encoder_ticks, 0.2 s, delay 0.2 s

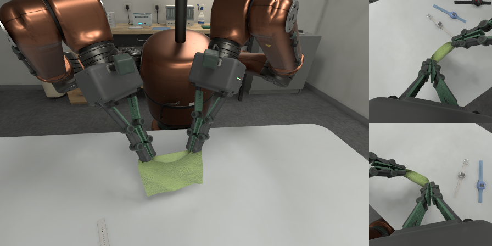R joints 109 51 -44 56 -92 97 -22, 826 -125 934, 25 33 -91, 80 -60 0, 2. L joints 114 38 -46 59 -100 95 1, 807 -18 934, 31 -29 -91, -69 -72 0, 2. Torso joints 100. Camera 1139 -77 1201, -84 9 -54, 9 100 1
3284,2625,1549,2691,1000,3152,1802,2,3342,2481,1526,2718,913,3125,2062,2,100

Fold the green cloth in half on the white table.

3285,2625,1549,2691,1000,3153,1803,5,3342,2481,1526,2718,913,3125,2063,5,100
